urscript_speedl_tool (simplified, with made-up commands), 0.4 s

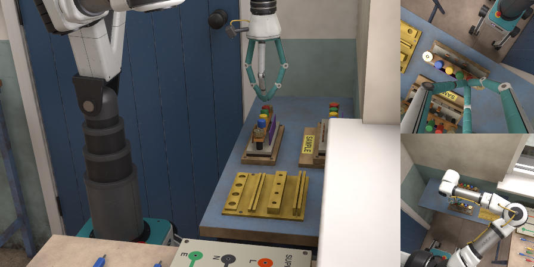R 129 450 1209, 0 100 0, 25 0 97, 1, tips 0 -7 200, 6 4 200, -6 4 200. Base. Camera 569, -3 41 91, 100 7 0

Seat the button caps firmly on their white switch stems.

speedl(in_tool([-0.001, -0.034, 0.033, 0.00, 0.00, 0.00]), a=5)
rq_move(255)
set_thumb([0.000, 0.000, 0.000])
set_index([0.000, 0.000, 0.000])
set_middle([0.000, 0.000, 0.000])
set_base([0.000, 0.000, 0.000])
